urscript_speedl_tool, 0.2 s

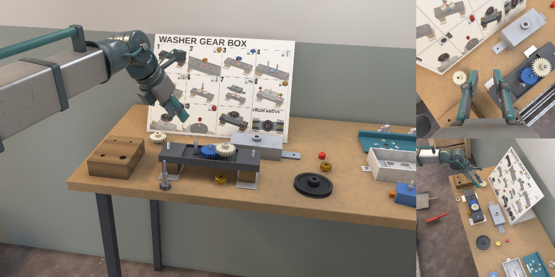R -70 382 850, 41 83 39, 70 -1 -71, 32. Camera 507, 1 47 88, 100 -2 0

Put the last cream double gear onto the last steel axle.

speedl(in_tool([-0.029, -0.195, 0.013, 0.14, 0.00, -0.21]), a=5)
rq_move(171)
